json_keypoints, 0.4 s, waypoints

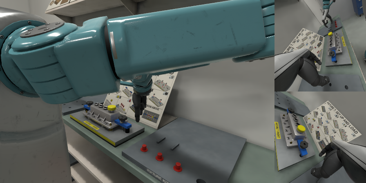R 412 -186 117, 0 0 -100, 95 32 0, 30, tips 15 16 124, 15 78 125, 6 44 74. L 492 273 174, 0 -1 -100, -40 92 -1, 30, tips 15 -16 124, 15 -78 125, 7 -44 74. Base. Camera -76 -455 355, 84 49 -25, 51 -86 4
{"right": {"points": [411.8, -185.9, 236.6, 388.0, -193.6, 116.6, 435.6, -177.5, 116.6], "thumb": [15.1, 15.6, 124.1], "index": [15.0, 77.9, 125.3], "middle": [6.1, 43.8, 74.1]}, "left": {"points": [491.6, 273.4, 293.5, 481.7, 295.4, 173.4, 501.3, 249.9, 173.7], "thumb": [15.3, -16.3, 124.3], "index": [15.3, -77.8, 125.3], "middle": [6.5, -43.9, 74.1]}, "base": [0.0, 0.0, 0.000]}

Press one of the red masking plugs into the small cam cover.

{"right": {"points": [386.3, -223.5, 212.9, 368.2, -241.9, 93.0, 401.9, -203.9, 92.8], "thumb": [15.2, 15.4, 124.1], "index": [14.9, 78.2, 125.4], "middle": [6.1, 43.8, 74.2]}, "left": {"points": [491.6, 273.1, 293.7, 481.7, 295.2, 173.6, 501.3, 249.8, 173.8], "thumb": [15.7, -16.4, 124.3], "index": [14.6, -77.4, 125.1], "middle": [6.5, -43.5, 73.7]}, "base": [0.0, 0.2, 0.000]}
